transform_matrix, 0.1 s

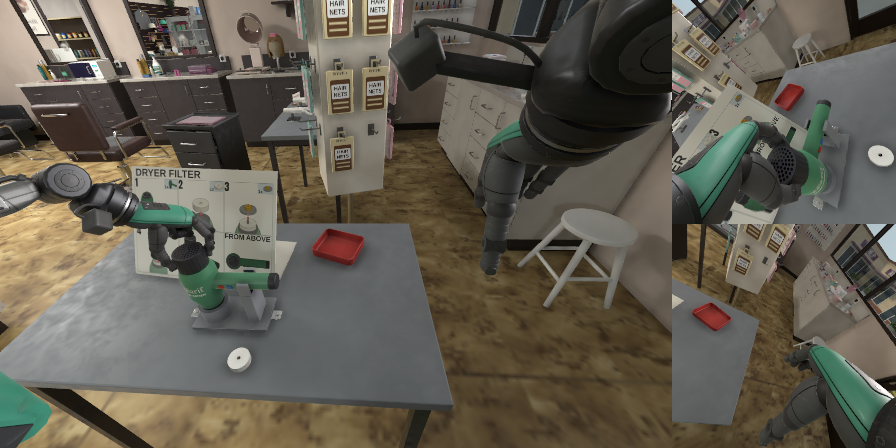R 425 -25 355, 0 0 -100, 100 0 0, 96, tips 15 -12 123, 21 106 124, 4 106 125, -13 107 122, -28 104 102. L 397 466 189, -1 0 -100, -91 42 1, 51, tips 15 -13 124, 24 -78 125, 6 -79 125, -9 -40 58, -21 -40 52. Base. Camera 144 34 542, 74 33 -59, 37 -93 -5
right matrix: 0.000 1.000 -0.002 0.425 1.000 0.000 0.000 -0.025 0.000 -0.002 -1.000 0.355; gripper: 0.096; thumb: 0.015 -0.012 0.123; index: 0.021 0.106 0.124; middle: 0.004 0.106 0.125; ring: -0.013 0.107 0.122; little: -0.028 0.104 0.102
left matrix: -0.423 -0.906 -0.010 0.397 -0.906 0.423 0.001 0.466 0.003 0.010 -1.000 0.189; gripper: 0.051; thumb: 0.015 -0.013 0.124; index: 0.024 -0.078 0.125; middle: 0.006 -0.079 0.125; ring: -0.009 -0.040 0.058; little: -0.021 -0.040 0.052
base: 0.000 0.000 0.000

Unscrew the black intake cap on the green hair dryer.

right matrix: 0.000 1.000 -0.001 0.425 1.000 0.000 0.000 -0.024 0.000 -0.001 -1.000 0.355
left matrix: -0.052 -0.999 -0.003 0.396 -0.999 0.052 0.002 0.467 -0.002 0.003 -1.000 0.189; gripper: 0.036; thumb: 0.017 -0.042 0.118; index: 0.022 -0.061 0.122; middle: 0.006 -0.063 0.121; ring: -0.010 -0.041 0.057; little: -0.021 -0.041 0.052
